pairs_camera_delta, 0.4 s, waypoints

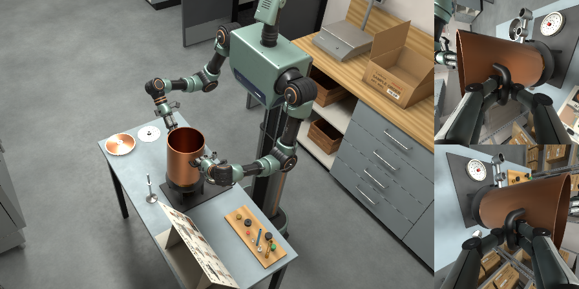R -205 -54 1762, 37 92 12, 40 -4 -91, 0, tips 0 -1 142, 12 4 145, -12 4 145. L -83 89 1633, -46 -12 88, 29 92 28, 0, tips 0 4 143, 12 -1 145, -12 -1 145. Base. Camera 2363, 3 -69 -73

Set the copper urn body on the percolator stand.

R: position x=+0 y=+7 z=+10 rotation rx=-0.1 ry=-0.1 rz=+0.1 thumb thumb_x=+0 thumb_y=+20 thumb_z=-13 index index_x=+0 index_y=-17 index_z=-9 middle middle_x=+0 middle_y=-17 middle_z=-9 | L: position x=+1 y=+10 z=+8 rotation rx=-0.1 ry=-0.1 rz=+0.0 thumb thumb_x=+0 thumb_y=-20 thumb_z=-12 index index_x=+0 index_y=+18 index_z=-10 middle middle_x=+0 middle_y=+19 middle_z=-11 | base forward=+0 left=+0 turn_left=+0.0
